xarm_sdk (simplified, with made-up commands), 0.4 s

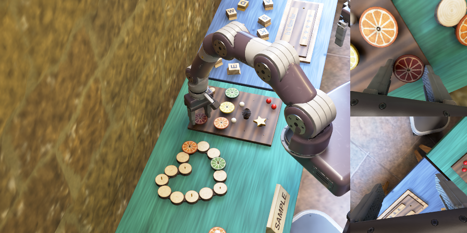R 313 -271 278, 0 0 -100, 0 100 0, 94. L 496 241 43, -1 0 -100, 10 100 0, 54. Base. Camera -465 890 1376, 57 -33 -75, -56 -83 -7
right.set_servo_cartesian([312.8, -271.1, 278.1, 180.0, -0.1, 180.0])
right.set_gripper_position(850)
left.set_servo_cartesian([496.1, 240.6, 43.2, -179.9, -0.7, 174.4])
left.set_gripper_position(491)
base.move(0.0, 0.0, 0.0)

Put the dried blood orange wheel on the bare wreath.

right.set_servo_cartesian([312.8, -271.2, 278.1, 180.0, 0.0, 180.0])
left.set_servo_cartesian([489.4, 255.1, 68.0, -179.9, -0.7, 177.1])
left.set_gripper_position(475)
